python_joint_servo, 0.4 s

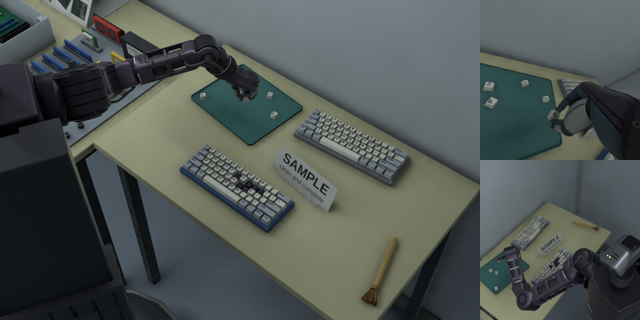R joints 51 4 88 97 -58 -62 11, 283 -572 101, 1 0 -100, -29 -96 0, 4, tips 13 26 104, 13 50 105, 6 37 55, -8 33 50, -18 34 44. Torso joints 740. Base. Camera -845 -168 1260, 61 -21 -76, -35 -94 -2
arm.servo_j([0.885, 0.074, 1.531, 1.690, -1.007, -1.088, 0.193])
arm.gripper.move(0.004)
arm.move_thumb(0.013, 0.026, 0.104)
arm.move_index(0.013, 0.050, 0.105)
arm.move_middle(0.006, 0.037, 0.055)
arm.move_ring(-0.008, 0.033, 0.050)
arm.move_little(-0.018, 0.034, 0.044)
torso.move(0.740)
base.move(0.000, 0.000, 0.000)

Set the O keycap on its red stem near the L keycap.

arm.servo_j([0.858, 0.062, 1.687, 1.978, -1.046, -1.167, 0.269])
arm.gripper.move(0.000)
arm.move_thumb(0.013, 0.033, 0.102)
arm.move_index(0.014, 0.044, 0.103)
arm.move_middle(0.006, 0.037, 0.054)
arm.move_ring(-0.008, 0.034, 0.049)
arm.move_little(-0.018, 0.034, 0.045)
